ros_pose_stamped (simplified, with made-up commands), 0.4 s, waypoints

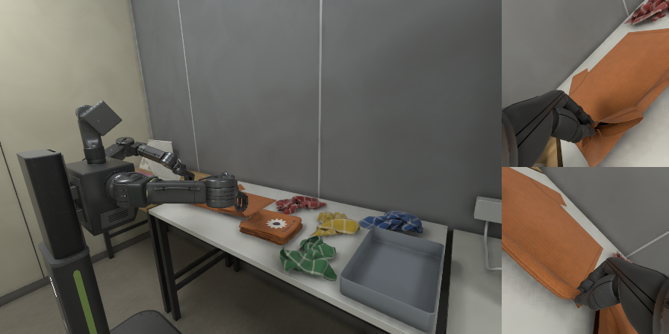R 536 -251 53, 0 0 -100, 100 5 0, 0, tips 13 30 105, 18 43 106, 4 43 106, -11 38 102, -23 40 91. L 511 98 113, 0 0 -100, -100 5 0, 0, tips 12 -34 105, 19 -41 105, 3 -42 105, -10 -39 103, -23 -40 92. Base. Camera -237 -1016 547, 73 63 -25, 64 -76 -6
right_pose: {position: {x: 0.5355, y: -0.2514, z: 0.0534}, orientation: {x: -0.689, y: -0.725, z: 0.001, w: 0.001}}
right_gripper: {position: 0.0000}
right_thumb: {thumb_x: 0.0128, thumb_y: 0.0303, thumb_z: 0.1055}
right_index: {index_x: 0.0179, index_y: 0.0426, index_z: 0.1057}
right_middle: {middle_x: 0.0043, middle_y: 0.0431, middle_z: 0.1059}
right_ring: {ring_x: -0.0106, ring_y: 0.0384, ring_z: 0.1018}
right_little: {little_x: -0.0232, little_y: 0.0402, little_z: 0.0912}
left_pose: {position: {x: 0.5114, y: 0.0979, z: 0.1129}, orientation: {x: -0.689, y: 0.724, z: -0.001, w: 0.002}}
left_gripper: {position: 0.0000}
left_thumb: {thumb_x: 0.0115, thumb_y: -0.0336, thumb_z: 0.1045}
left_index: {index_x: 0.0186, index_y: -0.0407, index_z: 0.1051}
left_middle: {middle_x: 0.0027, middle_y: -0.0417, middle_z: 0.1054}
left_ring: {ring_x: -0.0104, ring_y: -0.0387, ring_z: 0.1026}
left_little: {little_x: -0.0227, little_y: -0.0400, little_z: 0.0922}
base: {forward: 0.0000, left: 0.0000, turn_left: 0.000}

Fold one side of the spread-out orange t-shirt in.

right_pose: {position: {x: 0.5403, y: -0.2511, z: 0.0560}, orientation: {x: -0.694, y: -0.719, z: 0.023, w: 0.024}}
right_thumb: {thumb_x: 0.0196, thumb_y: 0.0738, thumb_z: 0.0777}
right_index: {index_x: 0.0149, index_y: 0.0180, index_z: 0.0914}
right_middle: {middle_x: 0.0041, middle_y: 0.0296, middle_z: 0.0979}
right_ring: {ring_x: -0.0105, ring_y: 0.0386, ring_z: 0.1017}
right_little: {little_x: -0.0234, little_y: 0.0406, little_z: 0.0917}
left_pose: {position: {x: 0.5248, y: 0.0974, z: 0.1200}, orientation: {x: -0.698, y: 0.716, z: 0.019, w: -0.019}}
left_thumb: {thumb_x: 0.0189, thumb_y: -0.0738, thumb_z: 0.0775}
left_index: {index_x: 0.0138, index_y: -0.0171, index_z: 0.0912}
left_middle: {middle_x: 0.0045, middle_y: -0.0302, middle_z: 0.0986}
left_ring: {ring_x: -0.0104, ring_y: -0.0386, ring_z: 0.1026}
left_little: {little_x: -0.0227, little_y: -0.0403, little_z: 0.0922}
